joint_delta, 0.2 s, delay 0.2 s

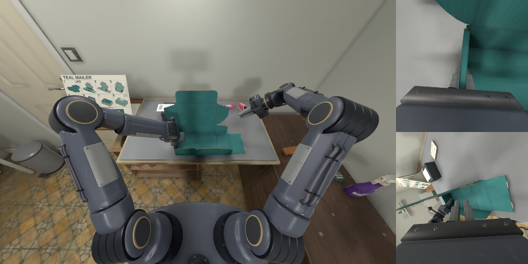R joints 11 38 -9 68 32 77 -7, 579 -238 1091, 12 71 -70, -30 -65 -70, 9. L joints 7 44 24 110 93 -38 -99, 521 126 932, 42 1 -91, 1 -100 -1, 9. Torso joints 578. Base. Head 0 50. Camera 50 -1 1587, 64 0 -77, 0 -100 0

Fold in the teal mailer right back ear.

R465530411498533537881491 L493503493505477499522491 B500500500
